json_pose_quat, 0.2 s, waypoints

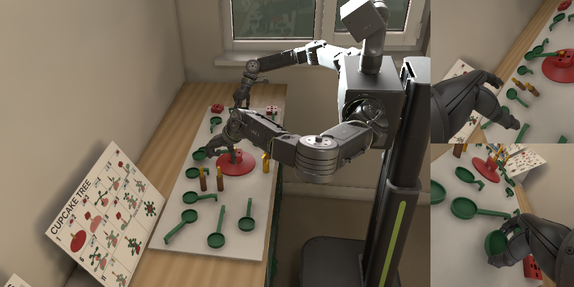R 531 -371 53, 3 1 -100, 49 87 2, 51, tips 13 7 105, 20 70 105, 5 70 105, -8 35 47, -18 35 43. L 503 220 213, 0 0 -100, -94 34 0, 76, tips 13 5 104, 20 -84 105, 5 -84 105, -9 -34 56, -18 -33 50. Base. Camera 249 1221 991, 22 -79 -57, -97 -21 -8
{"right": {"position": [0.531, -0.371, 0.053], "rotation": [0.012, 0.251, 0.968, 0.009], "gripper": 0.051, "thumb": [0.013, 0.007, 0.105], "index": [0.020, 0.070, 0.105], "middle": [0.005, 0.070, 0.105], "ring": [-0.008, 0.035, 0.047], "little": [-0.018, 0.035, 0.043]}, "left": {"position": [0.503, 0.220, 0.213], "rotation": [0.002, 0.574, -0.819, -0.001], "gripper": 0.076, "thumb": [0.013, 0.005, 0.104], "index": [0.020, -0.084, 0.105], "middle": [0.005, -0.084, 0.105], "ring": [-0.009, -0.034, 0.056], "little": [-0.018, -0.033, 0.050]}, "base": [0.000, 0.000, 0.000]}

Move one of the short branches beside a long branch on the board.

{"right": {"position": [0.533, -0.372, 0.039], "rotation": [0.015, 0.251, 0.968, 0.006], "gripper": 0.036, "thumb": [0.014, 0.022, 0.103], "index": [0.019, 0.063, 0.105], "middle": [0.005, 0.062, 0.103], "little": [-0.018, 0.034, 0.044]}, "left": {"rotation": [0.002, 0.571, -0.821, -0.002], "ring": [-0.009, -0.034, 0.055], "little": [-0.018, -0.033, 0.048]}, "base": [0.001, -0.001, 0.000]}
